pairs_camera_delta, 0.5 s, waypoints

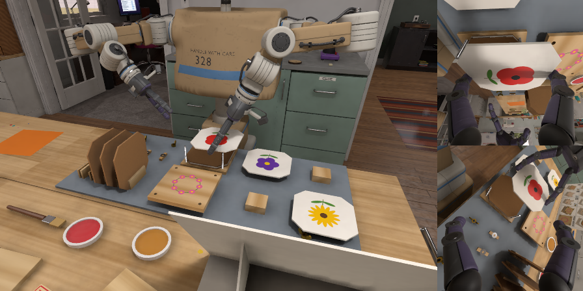R -157 -98 823, 67 72 16, 23 0 -97, 126, tips 0 -86 139, 0 85 140. L 2 -22 778, -45 70 56, -29 47 -83, 126, tips 0 76 145, 0 -77 144. Base. Camera 482, 0 -87 -50

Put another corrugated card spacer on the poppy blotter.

R: position x=-136 y=-11 z=+11 rotation rx=-35.9 ry=-38.8 rz=-9.1 thumb thumb_x=+0 thumb_y=+0 thumb_z=+0 index index_x=+0 index_y=+0 index_z=+0 | L: position x=-27 y=-22 z=+42 rotation rx=+0.4 ry=+0.1 rz=+0.3 grip=-4 thumb thumb_x=+0 thumb_y=-4 thumb_z=+2 index index_x=+0 index_y=+7 index_z=+3 | base forward=+0 left=+0 turn_left=+0.0
